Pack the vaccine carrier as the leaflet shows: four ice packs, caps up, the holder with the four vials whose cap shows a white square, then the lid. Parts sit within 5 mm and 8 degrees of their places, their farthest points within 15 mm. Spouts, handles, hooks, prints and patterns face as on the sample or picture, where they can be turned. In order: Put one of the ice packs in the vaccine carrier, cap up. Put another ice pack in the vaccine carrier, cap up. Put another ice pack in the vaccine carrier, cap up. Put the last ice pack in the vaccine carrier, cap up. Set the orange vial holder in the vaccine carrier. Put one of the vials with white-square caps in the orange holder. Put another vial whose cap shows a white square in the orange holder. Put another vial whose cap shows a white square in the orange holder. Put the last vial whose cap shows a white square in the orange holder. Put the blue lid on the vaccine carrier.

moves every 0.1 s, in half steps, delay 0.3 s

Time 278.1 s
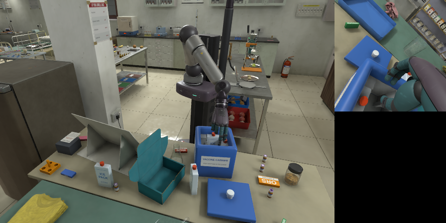C528 R555643452499600499487499401030t515524624i524569625m506569626r490541566l479540559e519542544

R397508408500474500500
R401530412500474500500
R414554425500478500500
R435574443500482500500
R456576465500488500500
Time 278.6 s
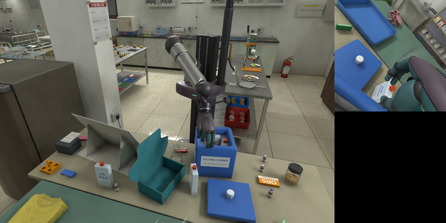C528 R537641435500600500504500400030t515524624i524569625m506569626r490541566l479539559e500560538

R477562483
R490540496
R497520500
hold
hold
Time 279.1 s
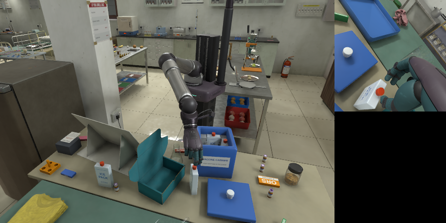C528 R525655425500600501514501401030t515524624i524569625m506569626r490541566l479539559e496575533

R500498503
hold
R500500503
R500508503499498499500
R501518504499496499500
R501526504e492524497
R501528504t500505500i500495500m500494499
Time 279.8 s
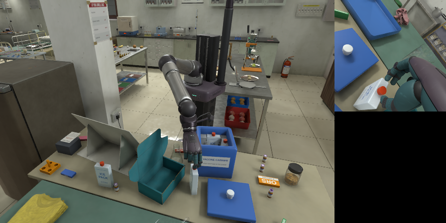C528 R525657425500600501514501401030t515524624i524569625m506569626r490541566l479539559e496576532

R500524503
R500518503i500495500m500494500
Rt500504500i500495500m500495500
Rt500504500i500495500m500496500
Rt500504500i500495500m500495500
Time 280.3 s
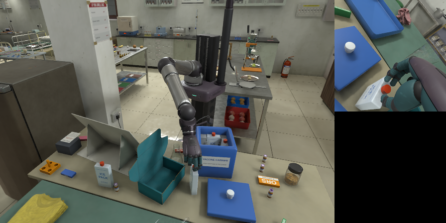C528 R525662425501600500516500401020t515529624i524565625m506564625r490541566l479539559e495580532

Rt500504500i500495500m501500500
Rt500499500i500494500m500501500
Rt501505498i499498499m500497498r500500499
R500490503t502514496i498495498m499492497r500500497l500501498
R500474503t502515496l501500497
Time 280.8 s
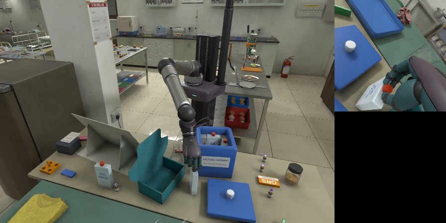C528 R525663425501600500516500401013t515532625i525559626m506561626r490541566l479539559e495580531

R500446503t502516495i499493497r500500497l501501497
R500412503t501517495i498491497m500492497r500500497l501501497
R500384506t501518493i498490496m500491496r500500497e497454520
R501366510t502520492i498489496m500490495r500500497l500500498
R503358514t502521492m500489495r500500497l500500498
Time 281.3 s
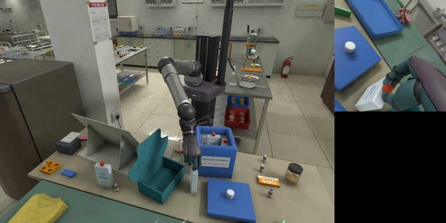C528 R525658425501600500516500401011t515533624i524559625m506560625r490540563l479539556e495577533

R504356518l500500498
R509356525500502500500r500501497l500501498e506438534
R511356534
R517362548500504500500
R520370562500504500500r499501499l500501499
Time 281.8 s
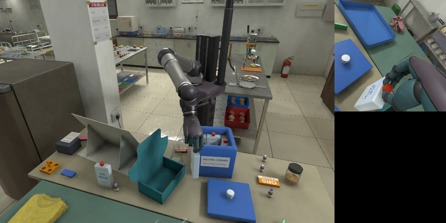C528 R526632427501600500516500401010t515534624i525558625m507560625r490540559l479540553e495564539

R527388581500506500500
R534414599499508499500e503418582
R540446613499508499500r500501499
R544482623500510500500
R544516623500510500500
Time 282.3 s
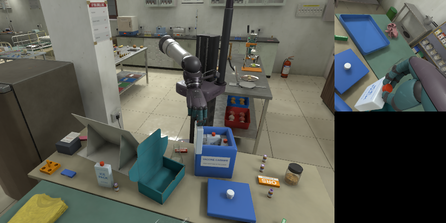C528 R531605440501600499512499401010t515534624i525558625m507560625r490542557l478542551e496548551

R541542615
R533552595501506499500e523458559
R523550571501506499500e517474537
R514538545
hold
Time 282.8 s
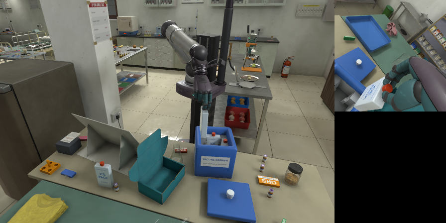C528 R539606461500600498507498400010t515534624i525558625m507560625r490543556l478542551e501533569

hold
hold
hold
R501512504499500501500
R503530503497502503500
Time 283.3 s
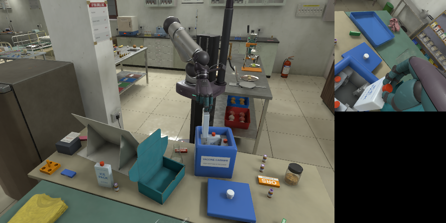C528 R542612468501600499504499400010t515534624i525558625m507560625r490543556l478542551e502531572

R504548504496502504500
R504556504496502504500
R501550504
R501540504
R500530503
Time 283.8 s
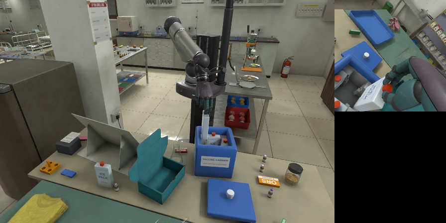C528 R542619468499600497504497400010t515534624i525558625m507560625r490543556l478542551e505531570

R500524503
hold
hold
hold
hold
